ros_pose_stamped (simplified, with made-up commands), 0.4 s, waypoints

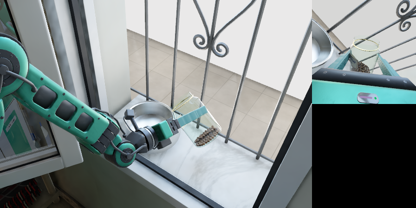R 990 -189 156, 96 -25 -12, -6 -61 79, 99. Camera 385 -485 840, 58 42 -69, 59 -80 1
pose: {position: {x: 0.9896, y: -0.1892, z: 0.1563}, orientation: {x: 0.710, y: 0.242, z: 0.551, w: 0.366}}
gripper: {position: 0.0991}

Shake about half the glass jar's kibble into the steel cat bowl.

pose: {position: {x: 0.9891, y: -0.1502, z: 0.1514}, orientation: {x: 0.668, y: 0.388, z: 0.517, w: 0.368}}
gripper: {position: 0.0888}
